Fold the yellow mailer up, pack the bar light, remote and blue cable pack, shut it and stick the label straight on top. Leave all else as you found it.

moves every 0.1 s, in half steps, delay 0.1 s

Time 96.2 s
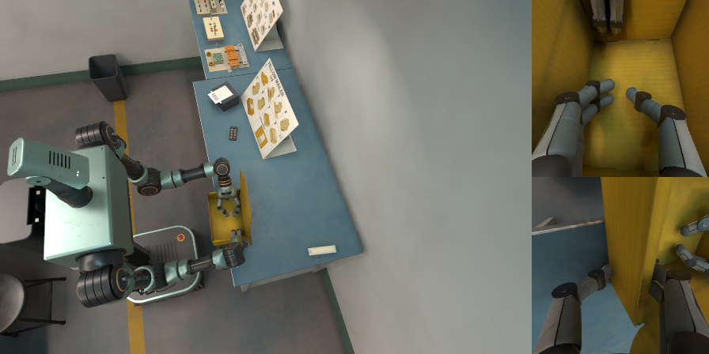C566 R500836317505589545481456588018t500484643i512519645m488519645e423801272 L490837348517571432402509485015t500517646i512485647m488484647e403799369

R501504498512498501500
R501502496518496501500
R501498496522496502500
R499494496524496502500
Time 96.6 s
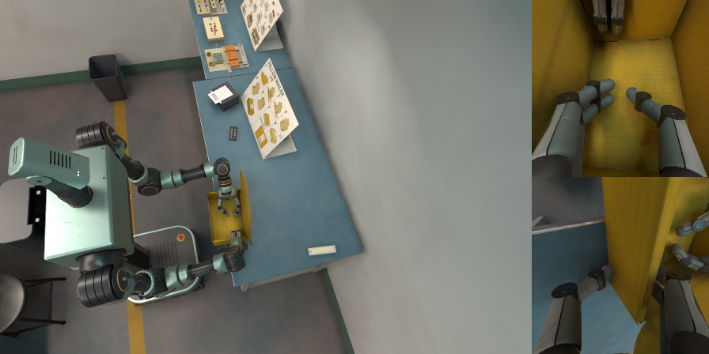C566 R500836317503584554479447582018t500484643i512520645m488519645e423802265 L490837348517571432402509485015t500517646i512485647m488485647e403799369

R499490496527496501500
R499490496524496502500t500518492i500486495m500483493
R499490498518498503500
R500492500504500501500
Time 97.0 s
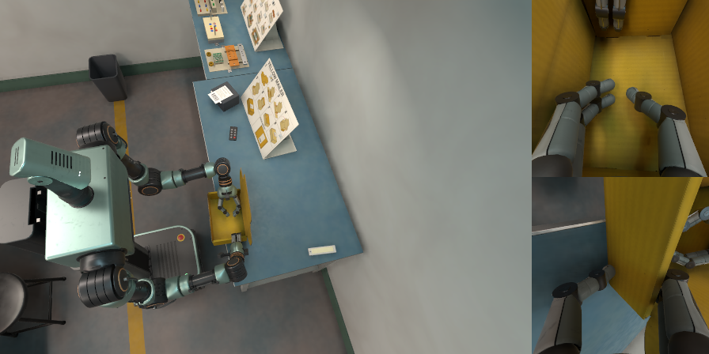C566 R500836317500576565479436574014t500485643i512516645m488516645e424802258 L490837348517571432402509485014t500517646i512485647m488485646e403799369

R499494504492502498500
R498496506484502498500
R498500506480504499500 Lm500488504
R498504508475504500500t500519492i500489496m500485494 Lm500488504
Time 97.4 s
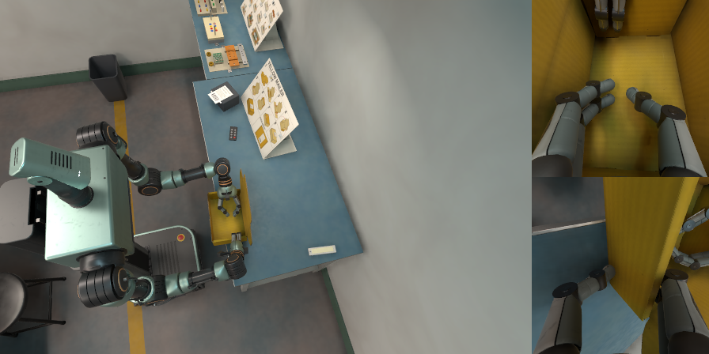C566 R500836317502582557480445581012t500485643i512515644m488515645e423802264 L490837348517571432402509485015t500517646i512485647m488485647e403799369

R498508508475504500500 Lm500488504
R498508506480502499500
hold
hold
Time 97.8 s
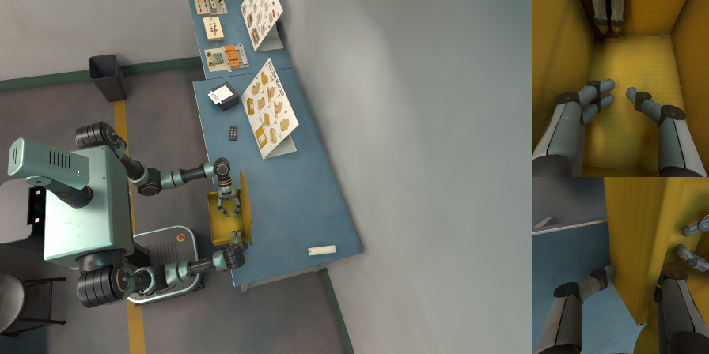C566 R500837317505589545481456588011t500487643i512515644m488515644e423801271 L490837348517571432402509485015t500517646i512485647m488484647e403799369

Lm500488503
hold
hold
R499502504508500502500
R499500502514498502500
